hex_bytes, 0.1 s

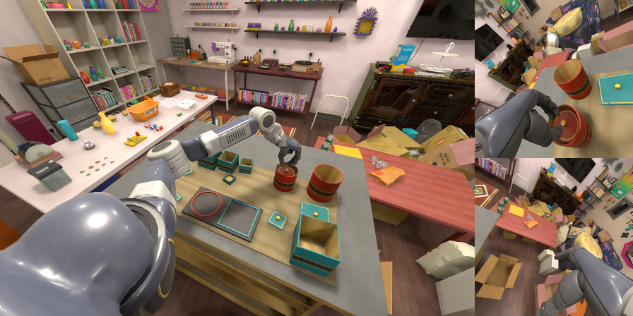R 633 206 108, -1 100 0, 76 1 64, 96, tips 15 -12 123, 21 106 124, 4 106 125, -13 107 122, -28 104 102. L 197 460 512, 4 100 -1, -96 3 -27, 19, tips 15 -30 124, 24 -64 125, 7 -64 125, -10 -40 65, -21 -39 59. Base. Head 36 40. Camera 588, 0 64 76, 100 0 0

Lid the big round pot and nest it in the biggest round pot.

7FC80180180080080000080080080080080080080080080080080080080080080079C86F79E7FE8037BEA07800800800800800800800800800800800800800800800800800800800800
